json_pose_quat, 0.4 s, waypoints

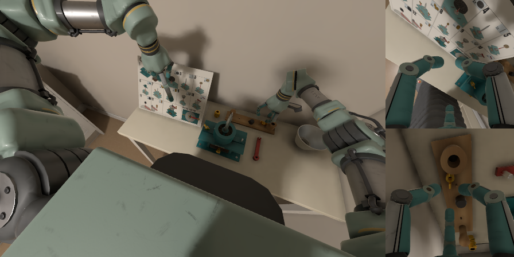R 638 -190 74, 0 0 -100, -77 63 0, 43, tips 0 -25 146, 21 12 147, -34 19 148. L 471 304 300, 32 6 -95, 90 -35 28, 78, tips 0 19 146, 17 -10 147, -90 -52 134. Base. Camera 91 27 641, 49 20 -85, 37 -93 0
{"right": {"position": [0.638, -0.190, 0.074], "rotation": [0.001, -0.427, 0.904, 0.000], "gripper": 0.043, "thumb": [0.000, -0.025, 0.146], "index": [0.021, 0.012, 0.147], "middle": [-0.034, 0.019, 0.148]}, "left": {"position": [0.471, 0.304, 0.300], "rotation": [0.067, 0.807, 0.568, 0.148], "gripper": 0.078, "thumb": [0.000, 0.019, 0.146], "index": [0.017, -0.010, 0.147], "middle": [-0.090, -0.052, 0.134]}, "base": [0.000, 0.000, 0.000]}

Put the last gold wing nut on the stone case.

{"right": {"gripper": 0.036, "middle": [-0.024, 0.014, 0.147]}, "left": {"position": [0.470, 0.304, 0.300], "gripper": 0.079}}
